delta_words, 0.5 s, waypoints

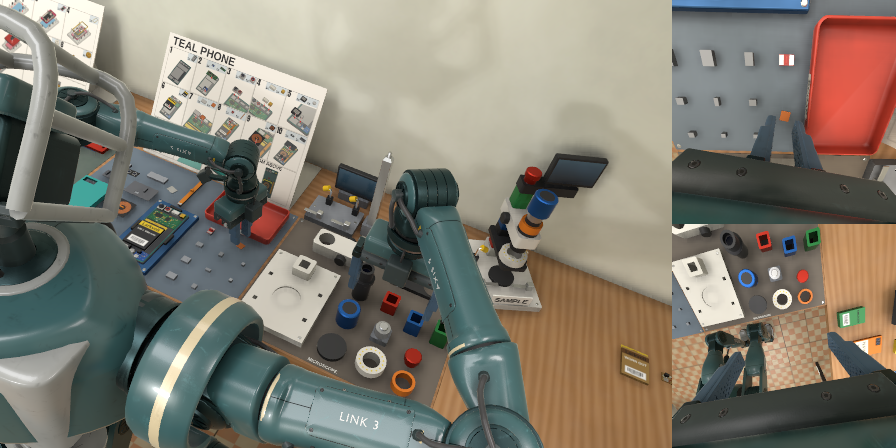R 170 622 475, 0 100 0, 92 0 -40, 110. L -91 854 782, 0 100 0, 59 1 81, 23. Base. Camera 1675, 10 71 70, 99 -14 0

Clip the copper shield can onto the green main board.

R right 0 L down 27 away 1 tipaway 0 B500500500
